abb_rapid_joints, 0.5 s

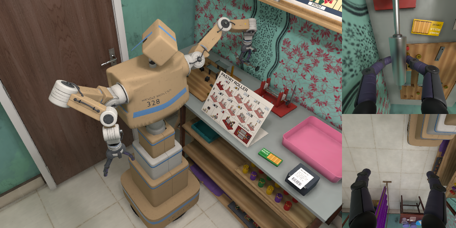R joints -14 134 16 133 -56 27 64, 273 -383 229, 0 0 -100, 0 100 0, 126, tips 0 -74 146, 0 74 147. L joints 38 119 -74 57 -70 35 128, -1 781 201, 0 6 -100, -2 -100 -6, 26, tips 0 21 145, 0 -21 146. Torso joints 506. Base. Camera 1077 -658 1345, -58 42 -69, 60 80 -2
T_ROB_R: MoveAbsJ [-13.8,133.9,16.0,133.0,-56.1,27.0,63.6], vmax, fine, tool0;
T_ROB_R: g_MoveTo 126.1;
T_ROB_R: Set_thumb [0.0,-74.4,146.1];
T_ROB_R: Set_index [0.0,73.6,146.7];
T_ROB_L: MoveAbsJ [37.8,119.2,-74.5,56.7,-70.3,35.5,128.0], vmax, fine, tool0;
T_ROB_L: g_MoveTo 25.9;
T_ROB_L: Set_thumb [0.0,21.1,145.1];
T_ROB_L: Set_index [0.0,-21.4,146.2];
Set_torso [505.9];
Set_base [0.0,0.0,0.0];

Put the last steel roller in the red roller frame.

T_ROB_R: MoveAbsJ [-13.6,133.8,15.9,133.2,-56.1,26.9,63.6], vmax, fine, tool0;
T_ROB_L: MoveAbsJ [37.8,119.4,-74.4,56.8,-70.4,35.6,127.9], vmax, fine, tool0;
T_ROB_L: g_MoveTo 11.2;
T_ROB_L: Set_thumb [0.0,-12.8,126.7];
T_ROB_L: Set_index [0.0,26.2,115.6];
Set_base [111.0,9.9,0.1];
